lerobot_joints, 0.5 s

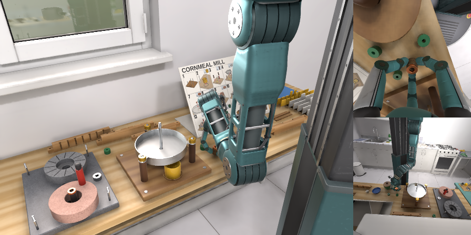R joints 67 -6 114 -28 -78 -136, 155 -304 6, 0 0 -100, 37 93 0, 19, tips 0 -18 152, 15 9 152, -15 9 152. Torso joints 700. Base. Camera 140 552 633, 16 -85 -50, -98 -18 -2
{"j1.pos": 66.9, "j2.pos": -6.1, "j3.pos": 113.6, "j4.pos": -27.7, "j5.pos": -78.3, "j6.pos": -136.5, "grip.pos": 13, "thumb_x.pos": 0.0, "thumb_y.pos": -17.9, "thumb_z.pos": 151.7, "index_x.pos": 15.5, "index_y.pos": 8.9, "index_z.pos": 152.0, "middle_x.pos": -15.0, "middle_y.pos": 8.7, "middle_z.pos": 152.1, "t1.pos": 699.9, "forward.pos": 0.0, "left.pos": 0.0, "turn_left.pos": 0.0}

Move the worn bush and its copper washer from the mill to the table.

{"j1.pos": 66.9, "j2.pos": -6.4, "j3.pos": 111.6, "j4.pos": -28.2, "j5.pos": -76.4, "j6.pos": -135.1, "grip.pos": 3, "thumb_x.pos": 0.0, "thumb_y.pos": -7.4, "thumb_z.pos": 147.0, "index_x.pos": 1.6, "index_y.pos": 1.0, "index_z.pos": 144.6, "middle_x.pos": -1.1, "middle_y.pos": 0.7, "middle_z.pos": 144.6, "t1.pos": 699.9, "forward.pos": 0.0, "left.pos": 0.0, "turn_left.pos": 0.0}
